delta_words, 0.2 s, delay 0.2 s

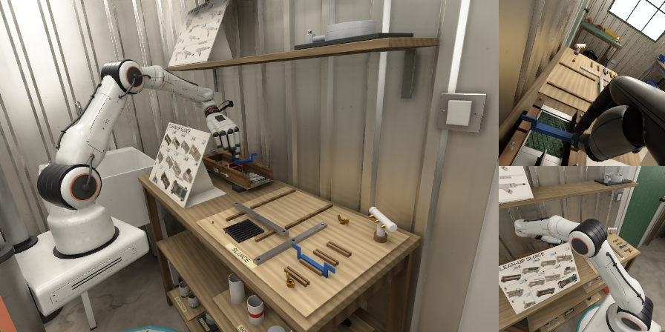R -86 341 1147, 16 99 -4, 46 -11 -88, 0, tips 21 58 176, 23 76 178, 9 64 89, -14 61 79, -31 59 72. Base. Camera 483, -2 33 94, 100 7 0

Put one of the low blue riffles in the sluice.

R left 1 down 7 tipleft 1t502519493i503481493m500500500r500500500l501500501 B500500500
